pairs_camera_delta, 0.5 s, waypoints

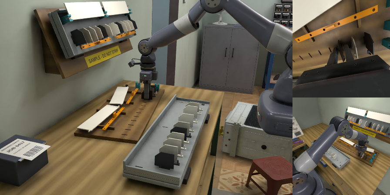R 5 -12 1289, -1 94 34, 22 -33 92, 23. Base. Camera 467, 2 -94 -34

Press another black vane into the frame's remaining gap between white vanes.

position x=+0 y=+0 z=-1 grip=-23 | base forward=+0 left=+0 turn_left=+0.0
